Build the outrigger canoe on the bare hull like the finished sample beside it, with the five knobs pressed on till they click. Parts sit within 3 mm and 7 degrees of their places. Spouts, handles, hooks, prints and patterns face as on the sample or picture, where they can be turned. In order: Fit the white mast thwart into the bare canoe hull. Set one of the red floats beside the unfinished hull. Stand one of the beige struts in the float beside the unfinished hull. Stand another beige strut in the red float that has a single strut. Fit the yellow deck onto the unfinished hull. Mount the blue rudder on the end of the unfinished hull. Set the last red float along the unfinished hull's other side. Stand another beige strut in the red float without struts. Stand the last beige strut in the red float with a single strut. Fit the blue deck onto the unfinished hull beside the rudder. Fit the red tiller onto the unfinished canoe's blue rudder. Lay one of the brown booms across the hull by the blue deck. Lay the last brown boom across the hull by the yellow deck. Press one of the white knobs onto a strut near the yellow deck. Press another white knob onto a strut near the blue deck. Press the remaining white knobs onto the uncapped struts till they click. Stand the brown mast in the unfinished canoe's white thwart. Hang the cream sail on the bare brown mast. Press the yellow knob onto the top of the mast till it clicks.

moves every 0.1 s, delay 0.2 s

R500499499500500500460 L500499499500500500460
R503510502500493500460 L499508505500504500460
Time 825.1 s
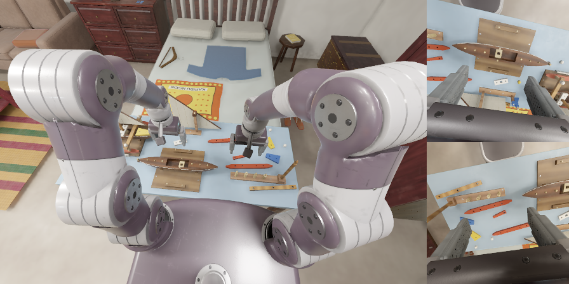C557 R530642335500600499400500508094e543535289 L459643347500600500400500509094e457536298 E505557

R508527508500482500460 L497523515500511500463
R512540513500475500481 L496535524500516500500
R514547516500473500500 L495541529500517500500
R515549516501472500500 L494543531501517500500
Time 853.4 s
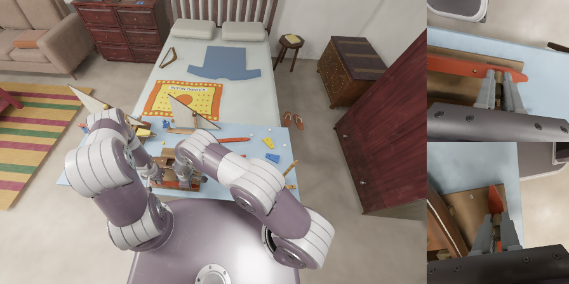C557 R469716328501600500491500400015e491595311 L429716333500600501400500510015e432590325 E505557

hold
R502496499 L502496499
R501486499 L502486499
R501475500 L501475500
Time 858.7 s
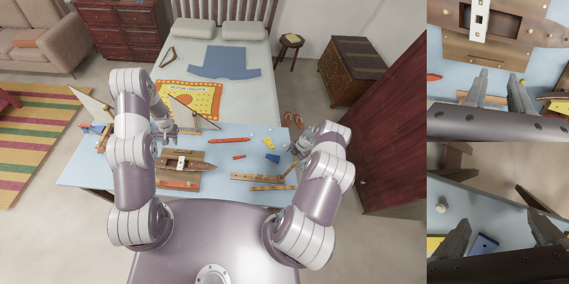C557 R612721368500600499541499409094e589610330 L446691376500600500400500508034e448572342 E505557

B519521499
B528531498
B535537498
B538540498
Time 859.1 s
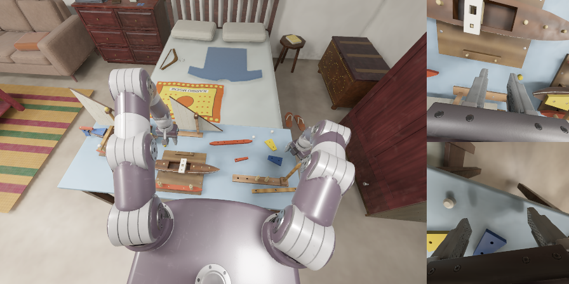C557 R610721370499600500541500409094e587610332 L445690378500600501400500508034e446573344 E505557

B536539498
B532535497
B525527498
B515516499
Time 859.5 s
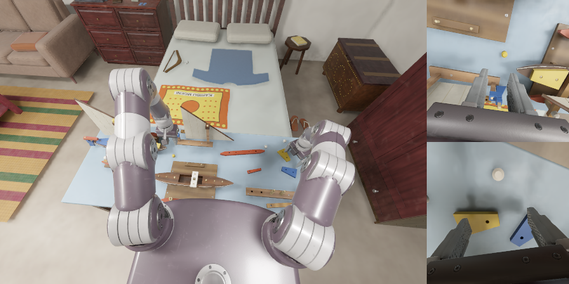C557 R612721367500600499541499409094e590610329 L447691376500600500400500508034e449572340 E505557

hold
hold
R502499497
hold
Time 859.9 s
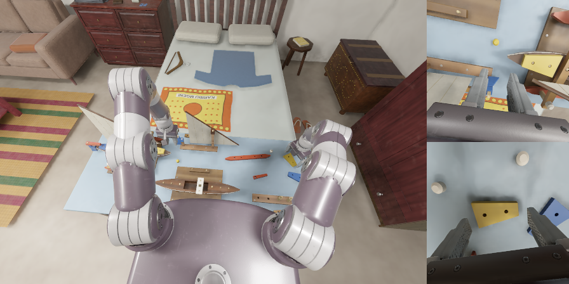C557 R612720367500600499541499409094e590609329 L447691376500600500400500508034e449572341 E505557

hold
hold
hold
hold
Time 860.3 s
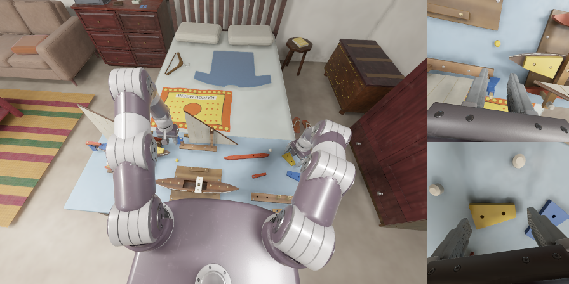C557 R612721368500600499541499409094e589610330 L446691376500600500400500508034e449572342 E505557

L500498498
hold
R499500500
R499502502
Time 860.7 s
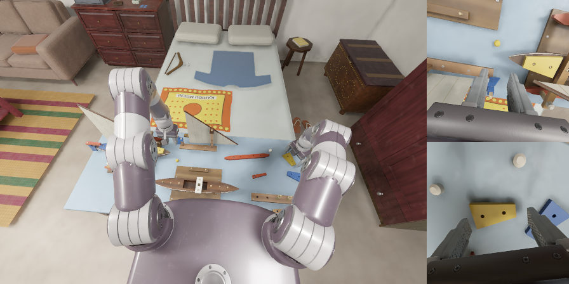C557 R611720368499600499541500409094e589609330 L446691376500600500400500508034e448572342 E505557

R499505503
R498507502
R499508501
R499511500
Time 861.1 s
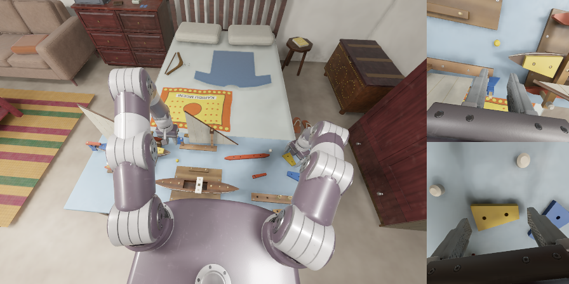C557 R611723369499600499541499409094e589613330 L446691376500600500400500508034e448572342 E505557

R499511499501501500500
R499507499
R500503499
hold
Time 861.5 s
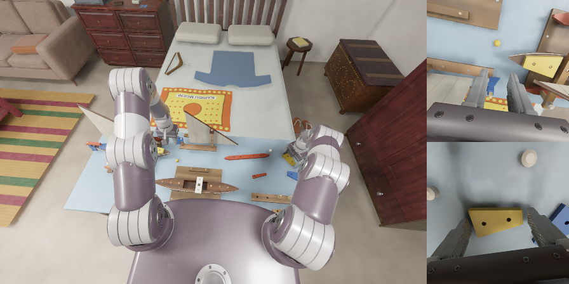C557 R611727370499600500541500409094e589617330 L446691376500600500400500508034e448572342 E505557

hold
R499498499500500499460
R499499499500500499460
R500499499500500500460
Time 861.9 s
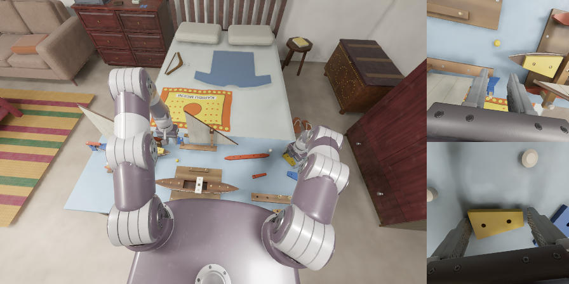C557 R611728370500600500541500409085e589617330 L446691376500600500400500508034e448572342 E505557

R500499499500500500490
R499499500500500500490
R499499500500500500490
hold
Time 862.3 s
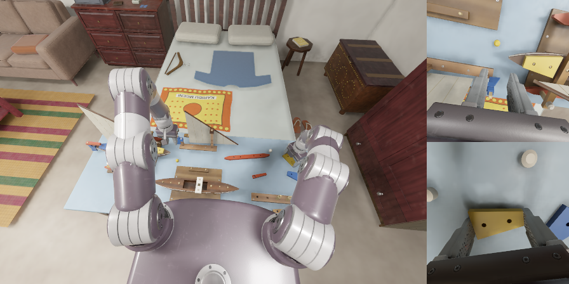C557 R611728370500600499541500409079e589618330 L446691376500600500400500508034e448572342 E505557

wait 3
R498488498500496500500 L502498515
R495476496500493500500 L504497531
R485470492500491500500 L504499536
R473470487500489501500 L503502533
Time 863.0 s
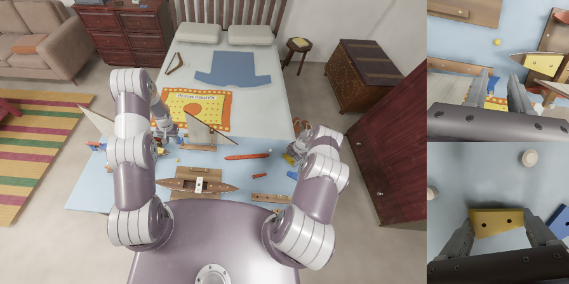C557 R611724369500600500544500410079e588612331 L447690381500600500400500508034e449575344 E505557

R463474482499488501500 L502505525
R457481478499488500500 L501508514
R454487477500488500500 L500506506
R453490477499488501500
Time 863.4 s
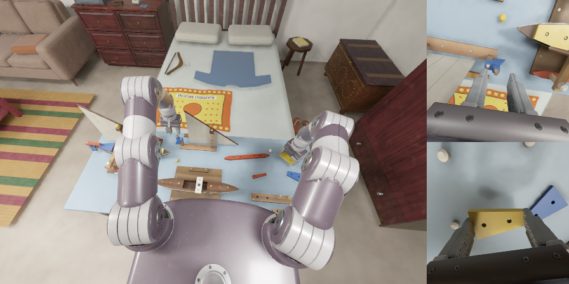C557 R598713363500600500558500419079e581594330 L449692394500600500400500508034e450584347 E505557

R453491477499488501500
R453492477500488501500
R453492476500488501500
R453492477499488500500
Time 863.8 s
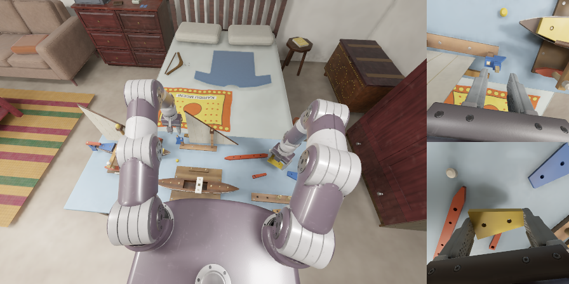C557 R578709354500600500572500431079e569585330 L449693395500600500400500508034e451585347 E505557

R453492477499488500500
R453492476500487501500
R453492476500487501500
R454492477500488501500e462492487 Le500500500
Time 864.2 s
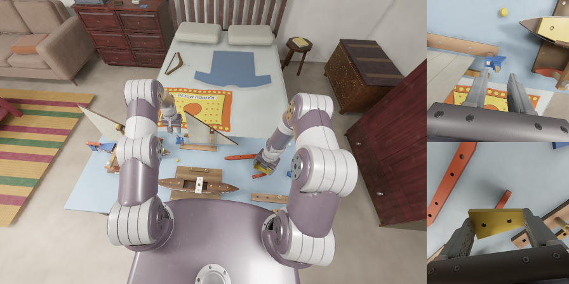C557 R558706344501600500584499445079e554579329 L449693395500600500400500508034e451585347 E505557

R454492477499488500500e462494478 Le500500500
R454492477499488500500e463495473 Le500502501
R453493477500488500500e463496475
R454494477500488501500e463496480
